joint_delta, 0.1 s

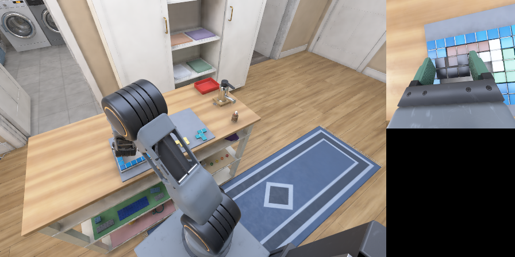R joints -7 35 119 -144 22 -21, 577 23 868, 70 -13 -70, -20 -98 -1, 72. Torso joints 480. Base. Camera -1 114 1514, 50 -45 -74, -67 -74 0

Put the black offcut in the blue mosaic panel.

R503504500490502508490 B500500500
